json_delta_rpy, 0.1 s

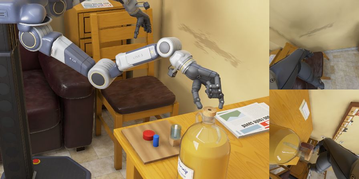R 687 -596 333, 4 -83 -55, 100 8 -5, 33, tips 15 14 124, 15 80 125, 7 43 74, -10 40 66, -21 39 59. L 520 235 271, 3 -5 -100, -63 -77 2, 96, tips 15 12 123, 21 -106 124, 4 -106 125, -13 -107 122, -28 -104 102. Base. Camera 398 -1660 950, 4 88 -47, 100 -3 2

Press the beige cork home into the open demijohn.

{"right": {"position": {"x": 0.0, "y": 0.0, "z": 8.6}}}
